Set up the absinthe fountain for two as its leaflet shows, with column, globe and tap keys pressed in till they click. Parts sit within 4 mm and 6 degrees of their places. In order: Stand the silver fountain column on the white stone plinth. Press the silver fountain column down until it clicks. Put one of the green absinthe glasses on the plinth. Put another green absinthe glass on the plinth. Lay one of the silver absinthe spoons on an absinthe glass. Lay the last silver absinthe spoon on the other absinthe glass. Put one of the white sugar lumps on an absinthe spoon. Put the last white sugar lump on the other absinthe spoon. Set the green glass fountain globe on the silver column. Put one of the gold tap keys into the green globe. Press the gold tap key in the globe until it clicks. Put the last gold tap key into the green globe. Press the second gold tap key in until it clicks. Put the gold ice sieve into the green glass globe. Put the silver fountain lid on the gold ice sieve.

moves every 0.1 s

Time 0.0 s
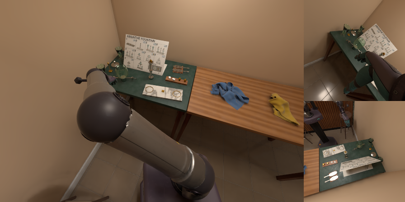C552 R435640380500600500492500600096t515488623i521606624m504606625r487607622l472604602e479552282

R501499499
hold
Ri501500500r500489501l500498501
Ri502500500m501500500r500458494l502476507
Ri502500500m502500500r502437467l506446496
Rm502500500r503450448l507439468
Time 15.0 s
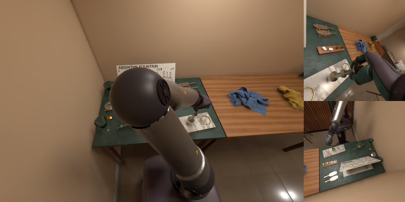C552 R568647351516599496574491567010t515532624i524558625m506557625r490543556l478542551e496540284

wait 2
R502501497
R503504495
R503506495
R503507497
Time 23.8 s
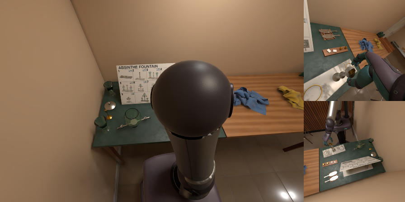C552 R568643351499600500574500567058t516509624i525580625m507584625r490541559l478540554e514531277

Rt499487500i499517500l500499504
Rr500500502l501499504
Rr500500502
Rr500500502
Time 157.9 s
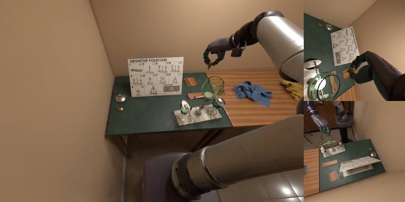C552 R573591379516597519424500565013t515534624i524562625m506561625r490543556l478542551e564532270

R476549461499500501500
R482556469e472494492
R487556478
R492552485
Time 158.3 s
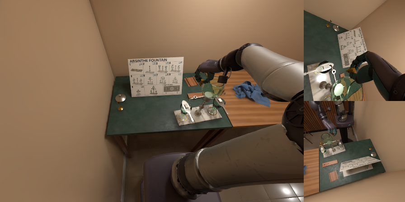C552 R566610367516597518424500565013t515534624i524562625m506561625r490543556l478542551e553529265

R496542492t502527489
R499532495
R500521498
R499513499
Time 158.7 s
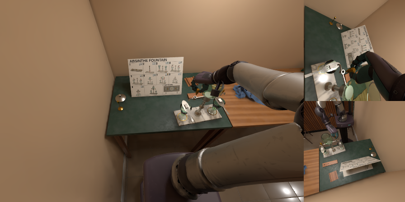C552 R564623365515597518424500565013t515534624i524562625m506561625r490543556l478542551e560530266

R499507499
hold
hold
hold
hold
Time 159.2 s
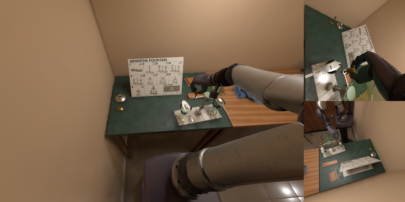C552 R564625365516597518424500565013t515534624i524562625m506561625r490543556l478542551e561531266

hold
R501500500
hold
hold
R501500499
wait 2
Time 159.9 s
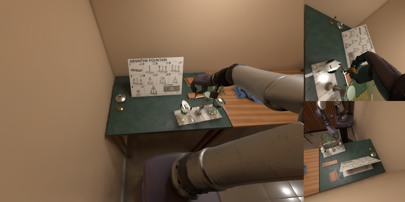C552 R565625365516597518424500565013t515534624i524562625m506561625r490543556l478542551e562531266

R500499499
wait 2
R500501499500500502500
R501503498500500504500
R502505498500500504500
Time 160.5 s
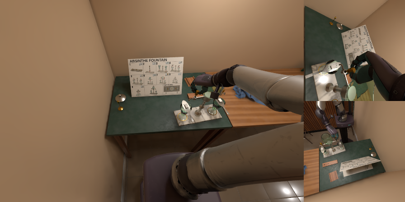C552 R565626365513597518424498565013t515534624i524562625m506561625r490543556l478542551e563531266

R502506498500500503500
R501507499
R500508499
hold
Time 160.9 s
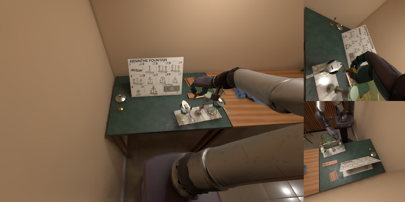C552 R565628365511598518424497565013t515534624i524562625m506561625r490543556l478542551e567533267

hold
hold
hold
R500502500
R500504500
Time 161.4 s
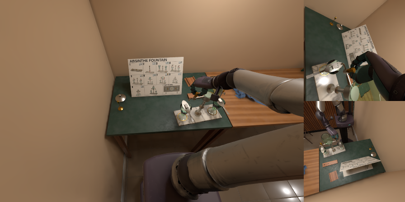C552 R565630365511598518424497565013t515534624i524562625m506561625r490543556l478542551e568533267

R500505499
R500503499
hold
hold
hold
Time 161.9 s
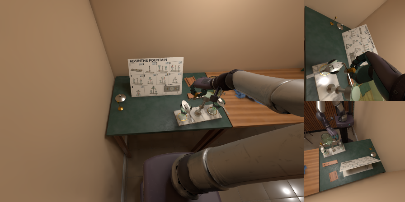C552 R565631365511598518424497565013t515534624i524562625m506561625r490543556l478542551e569533267

R500500499t501514496i499492498m500493498
Rt501500500i500499500m500499500
Rt500498500i500502500m500502500
Rt500497500i500504500m500504500
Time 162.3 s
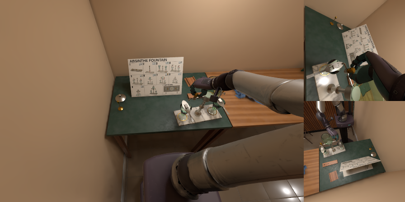C552 R565631365511598518424497565017t516531625i524564626m506563625r490543556l478542551e569533267

Rt499495499i499506499m500506499r500499502l500499501
Rm500505500r500496504l501497503
Rt500497500i500501500m500501500r500499505l500499504
Rr500499503l500499503
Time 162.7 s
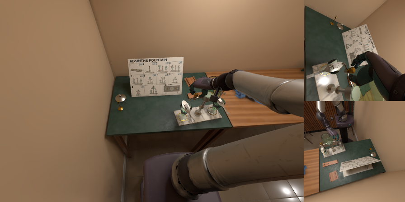C552 R565631365511598518424497565026t515527624i524568625m506568625r490541560l478540554e569533267

R500497499r500501504l500501504
R500494499i500499500l501499504
R500490500r500501503l501499504
R500489500r500500502
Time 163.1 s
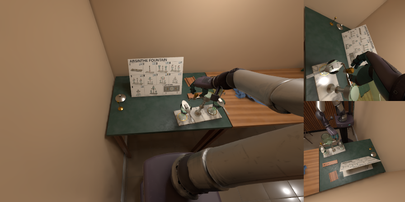C552 R565629365511598518424497565025t515526625i524567625m506567625r490542563l479539558e567533267

R499491499
R499495499r500499501
Rr500499501
hold
Rr500499501
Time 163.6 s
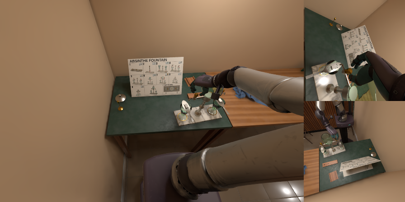C552 R565627365511598518424497565025t515526625i524567625m506567625r490541565l479539559e566532266

R500499499
Rt500506500i500495500m500495500
hold
Rt500505500i500495500m500495500
Rt500505500i500495500m500495500
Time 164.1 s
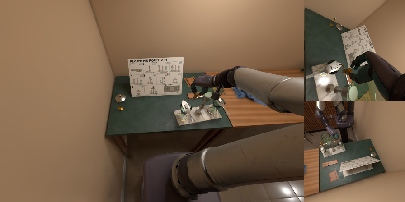C552 R565627365511598518424497565015t515532625i524562625m506562625r490540566l479539560e566532266

Rt500505500i500495500m500495500
Rt500505500i500495500m500495500
Rt501511496i499494498m500495498r500500499l500500499
Rt500501500i500499500m500499500r500501500l500501500
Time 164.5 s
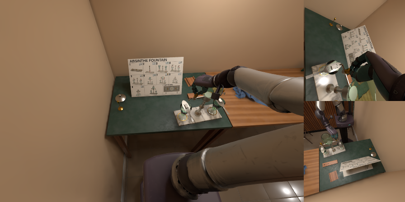C552 R565627365511598518424497565000t516541623i523555625m506555624r490540566l479539559e566532266

R500502499r500501500l500500501
R500506499i500501501m500501501l500500501
R500510499
R500511500r500499500
